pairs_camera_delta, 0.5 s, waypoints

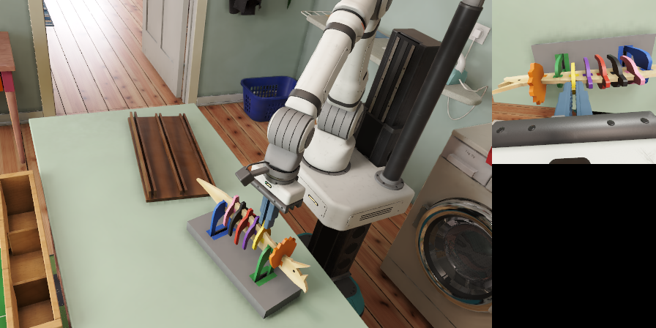R 44 119 872, -16 80 57, -62 -54 57, 5. Camera 770, 16 -80 -58

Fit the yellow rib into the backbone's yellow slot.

position x=-3 y=+17 z=+14 rotation rx=+0.2 ry=+0.1 rz=+0.0 grip=-5
